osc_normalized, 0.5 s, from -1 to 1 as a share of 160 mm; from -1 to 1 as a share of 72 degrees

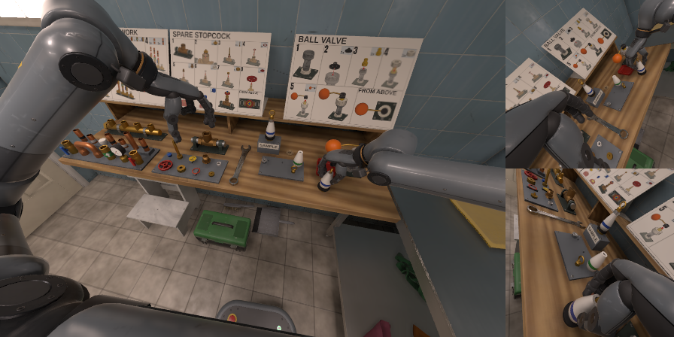R 545 -199 67, -1 0 -100, 80 60 -1, 24, tips 17 25 123, 25 66 125, 6 65 124, -13 42 57. L 462 201 282, -1 0 -100, -83 56 0, 75, tips 17 -1 123, 28 -92 125, 6 -92 125, -13 -40 67. Camera 128 11 514, 68 9 -73, 13 -99 0

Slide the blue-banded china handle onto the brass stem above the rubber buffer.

[0.000, 0.000, 0.000, 0.000, 0.000, 0.000, 0.38, -0.008, -0.080, 0.014, 0.000, 0.051, 0.009, 0.000, 0.035, 0.007, 0.000, 0.000, 0.000, 0.000, 0.000, 0.000, 0.000, 0.000, 0.000, -0.57, 0.000, 0.000, 0.000, 0.000, 0.000, 0.000, 0.000, 0.000, 0.000, 0.000, 0.000, 0.000]
